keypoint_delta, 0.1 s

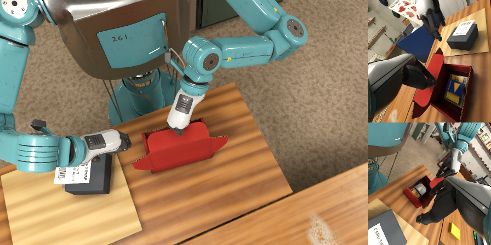R -185 727 206, 1 100 -2, 90 0 44, 46, tips 15 4 125, 15 88 125, 6 43 75. L -17 745 281, -1 100 -1, 37 1 93, 0, tips 16 -41 125, 17 -51 125, 6 -45 63. Base. Camera 930, -1 93 37, 100 1 0

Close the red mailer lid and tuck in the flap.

R514490498517500498485500499t500511500i500491500m500500500 L500503499503500500502501500t501486495i502512495m500500500 B500500500
